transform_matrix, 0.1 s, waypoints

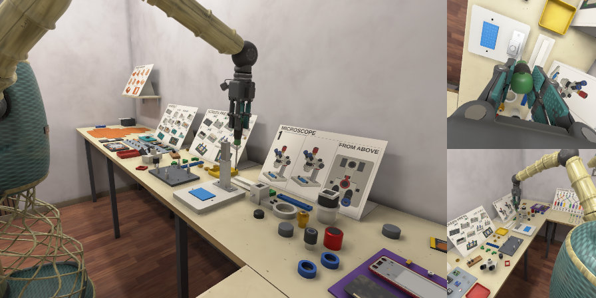R 857 -362 271, -2 7 -100, 95 32 0, 30. Base. Camera 461 -1110 393, 40 88 -25, 91 -41 2
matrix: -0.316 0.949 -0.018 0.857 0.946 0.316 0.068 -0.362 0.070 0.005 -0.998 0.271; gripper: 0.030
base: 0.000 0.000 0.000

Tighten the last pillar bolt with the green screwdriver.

matrix: -0.704 0.710 -0.012 0.863 0.709 0.703 0.049 -0.347 0.043 0.026 -0.999 0.288; gripper: 0.018
